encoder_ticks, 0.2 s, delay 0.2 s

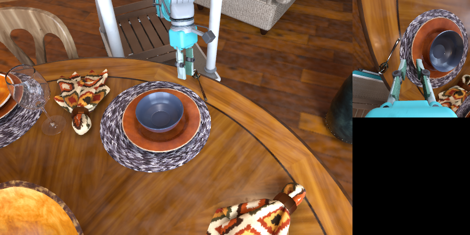R joints 12 14 119 -1 -109 -41, 842 -123 95, 37 -10 -92, 42 -87 26, 24. Camera 1417 -358 710, -56 19 -81, 36 93 -3
2190,2203,3397,2037,802,1580,24

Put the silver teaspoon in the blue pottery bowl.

2152,2200,3401,2039,785,1802,24
